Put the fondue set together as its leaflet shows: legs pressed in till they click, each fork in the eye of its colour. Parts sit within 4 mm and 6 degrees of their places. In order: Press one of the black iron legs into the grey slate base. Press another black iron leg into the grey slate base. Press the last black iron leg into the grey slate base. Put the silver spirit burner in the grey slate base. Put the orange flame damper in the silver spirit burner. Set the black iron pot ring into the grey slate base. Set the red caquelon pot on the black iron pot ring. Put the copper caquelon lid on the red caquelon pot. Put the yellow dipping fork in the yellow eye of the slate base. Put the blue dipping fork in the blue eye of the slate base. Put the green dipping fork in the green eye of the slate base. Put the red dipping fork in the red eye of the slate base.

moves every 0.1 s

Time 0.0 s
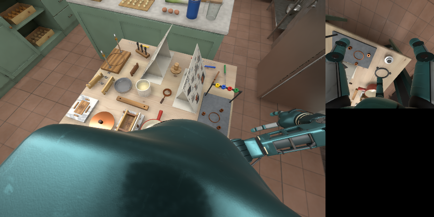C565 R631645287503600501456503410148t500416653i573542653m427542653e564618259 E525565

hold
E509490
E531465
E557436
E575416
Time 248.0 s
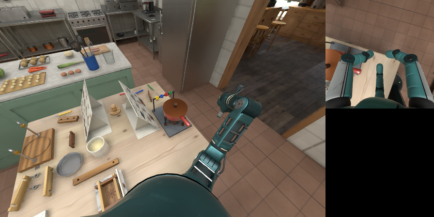C549 R583627357526589536530528409035t500474653i522513652m478513652e539627288 E509549

B484501435
R499499500 B486501442
B488501452
R499500501 B491501462
B493501473
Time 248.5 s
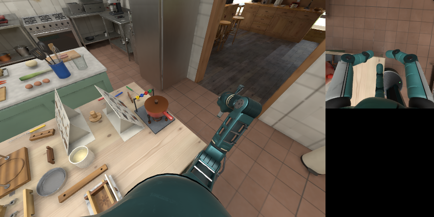C549 R583627357526589536530528409035t500474653i522513652m478513652e540627287 E509549

R498501502 B496500483
R498501502 B498500493
B497500497
B492500494
B486501490
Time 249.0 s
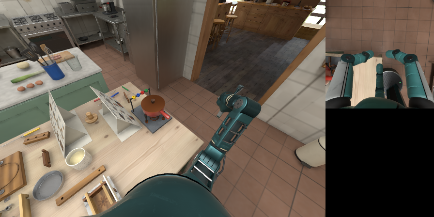C549 R583628356526590536530528409035t500474653i522513652m478513652e540627285 E509549

R500498497 B481501485
B475501483
B469501479
B464501475
R500499499 B459501471
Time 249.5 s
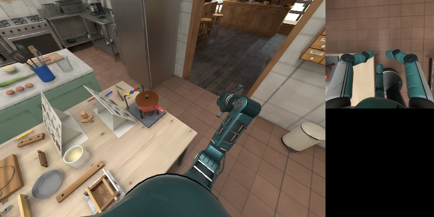C549 R583627357526589536530528409035t500474653i522513652m478513652e540627288 E509549

B455502467
B450502463
B446502461
B442502458
B439503454
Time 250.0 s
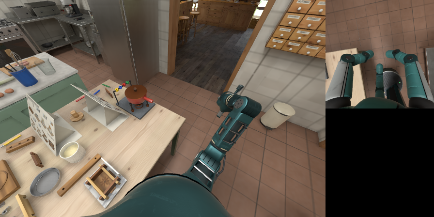C549 R583627357526589536530528409035t500474653i522513652m478513652e540627289 E509549

B436503451
R500500499 B433503450
B430504448
B427504445
B426504446
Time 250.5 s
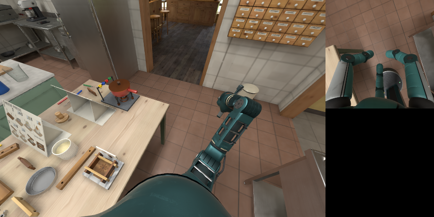C549 R583628357526589536530528409035t500474653i522513652m478513652e540627290 E509549

B425504445
B424504443
B424504443
R499499499 B424504443
B424505443
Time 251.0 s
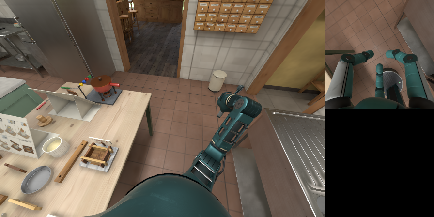C549 R583627356526589536530528409035t500474653i522513652m478513652e540627290 E509549

B424505443
B427504446
B429504449
B430504449
B432504451
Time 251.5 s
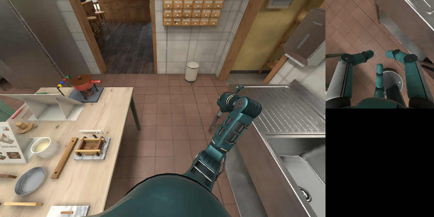C549 R583627356526589536530528409035t500474653i522513652m478513652e540627290 E509549

R499500501 B435503454
B439503457
B442503459
B446502462
B451502467
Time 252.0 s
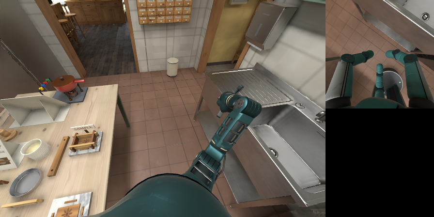C549 R583627357526589536530528409035t500474653i522513652m478513652e540627289 E509549

B455502469
B459501472
B464501477
B470501480
R499501502 B475500484
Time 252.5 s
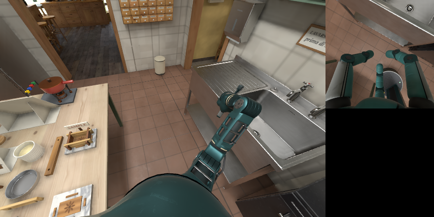C549 R583627357526589536530528409035t500474653i522513652m478513652e541627288 E509549

R499501503 B480500489
B486500492
B492500494
B495500497
R500501502 B491500499
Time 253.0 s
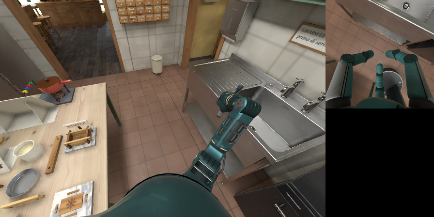C549 R583627357526589536530528409035t500474653i522513652m478513652e541627286 E509549

B481500502
B467500506
B455499511
B445499514
B439499514
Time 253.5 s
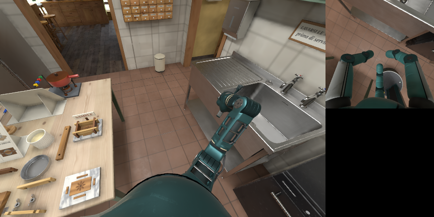C549 R583627357526589536530528409035t500474653i522513652m478513652e541627289 E509549

B435499514
B435499515
B439499514
B445499512
B454499510
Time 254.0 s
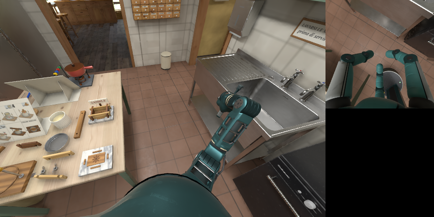C549 R583627357527589536530528409035t500474653i522513652m478513652e541627289 E509549

B465499508
B478499504
B490499502
B494499509
B490499524
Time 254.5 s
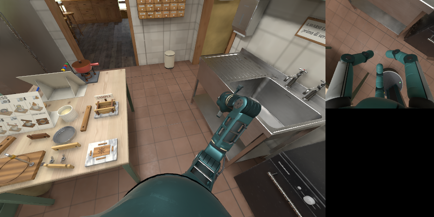C549 R583628357526589536530528409035t500474653i522513652m478513652e541627285 E509549

R499500501 B482498541
R497497497 B475498555
R496496496 B471498564
B469497567
B469497568
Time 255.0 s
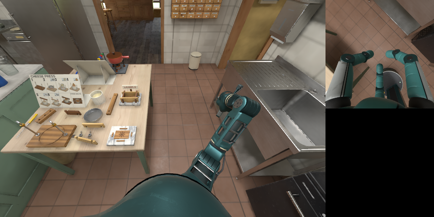C549 R583627357527589536530528409035t500474653i522513652m478513652e543627287 E509549

B472498560
B478498548
B484499535
R501501500 B491499519
B498499508
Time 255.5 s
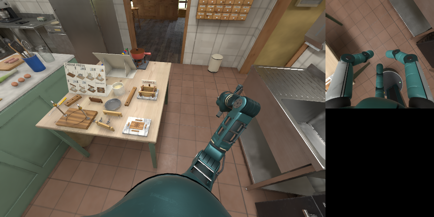C549 R583627357527589536530528409035t500474653i522513652m478513652e541627287 E509549

R503501501 B502499510
B503499519
R499501501 B503499530
R497500500 B504499539
R497499500 B506499547
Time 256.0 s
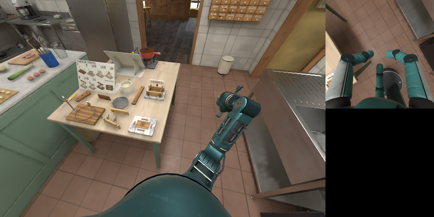C549 R583627357526589536530528409035t500474653i522513652m478513652e541627285 E509549

B507499554
B508500561
R500501502 B509500567
B509500573
B510500579
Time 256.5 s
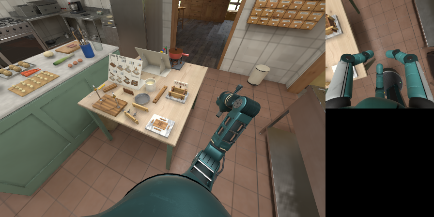C549 R582628357526589536530528409035t500474653i522513652m478513652e542627284 E509549

B510500582
R499499500 B511500585
B511500587
B511500588
B511500589
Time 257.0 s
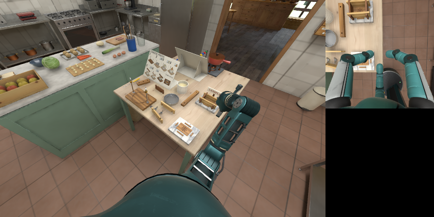C549 R582627357526589536530528409035t500474653i522513652m478513652e542627284 E509549

B511500587
B511500584
B511500580
B510500576
B509500572
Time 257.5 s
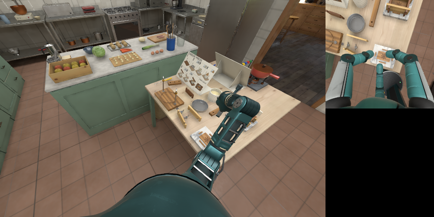C549 R582627357527589536530528409035t500474653i522513652m478513652e542627284 E509549

R500500499 B508500565
B508500557
B507499548
R501500499 B506499540
B504499531
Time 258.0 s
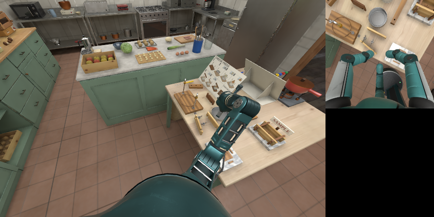C549 R583627357527589536530528409035t500474653i522513652m478513652e541627285 E509549

B503499522
B502499511
R501499499 B503499503
B506499499
B513499499
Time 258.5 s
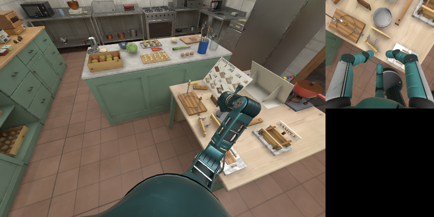C549 R583627357527589536530528409035t500474653i522513652m478513652e540627286 E509549

B520499501
B527499506
R500502503 B534500509
B540500511
B545501510
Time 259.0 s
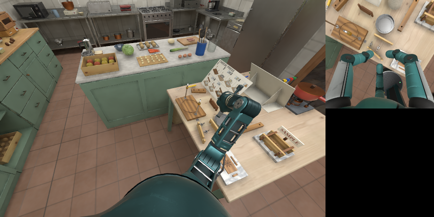C549 R583627357527589536530528409035t500474653i522513652m478513652e540627283 E509549

B551501509
B556501508
B560502507
B565502507
B568502504
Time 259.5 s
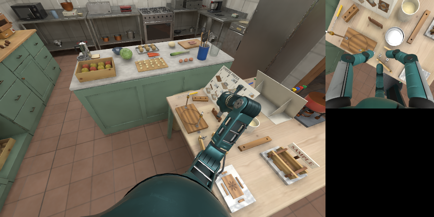C549 R583627357526589536530528409035t500474653i522513652m478513652e540627282 E509549

B570502502
B573502501
B574502500
B575502498
B575501497
